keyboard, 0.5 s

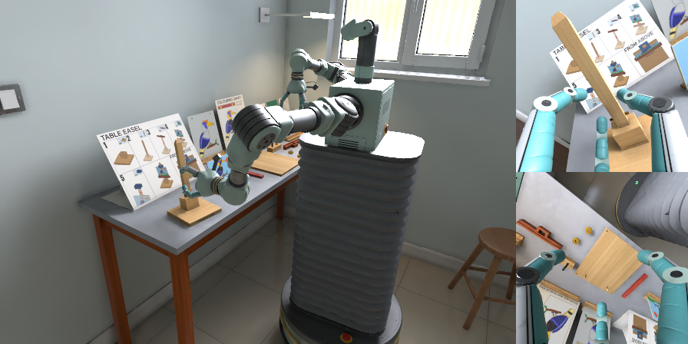R 187 366 1641, 0 100 0, -47 0 -88, 116, tips 0 -67 147, 57 33 147, -57 33 147. L -237 487 1096, -75 13 65, 66 0 75, 51, tips 0 33 147, 29 -16 146, -29 -17 147. Base. Camera 1405, 1 39 92, 100 -1 0

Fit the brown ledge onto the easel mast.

R> d10 f36 w61 k2 q4 j1 x37 thumb 0 12 0 index -15 -9 0 middle 15 -9 0 L> d31 s16
